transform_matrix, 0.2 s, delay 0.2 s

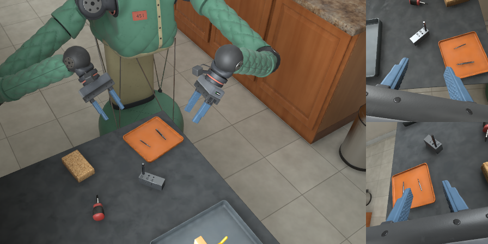R 661 -362 150, 68 29 -67, 22 -96 -19, 56. L 831 -151 204, 11 -62 -78, -95 16 -26, 66. Camera 1574 -621 1057, -60 36 -71, 46 88 5
right matrix: 0.700 0.222 0.678 0.661 0.019 -0.956 0.294 -0.362 0.714 -0.193 -0.673 0.150; gripper: 0.056
left matrix: -0.286 -0.951 0.114 0.831 -0.769 0.157 -0.620 -0.151 0.572 -0.265 -0.776 0.204; gripper: 0.066

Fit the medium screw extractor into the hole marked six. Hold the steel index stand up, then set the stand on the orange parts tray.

right matrix: 0.804 0.184 0.565 0.678 0.088 -0.977 0.192 -0.280 0.588 -0.105 -0.802 0.120
left matrix: -0.499 -0.866 -0.032 0.874 -0.772 0.460 -0.439 -0.226 0.395 -0.194 -0.898 0.159
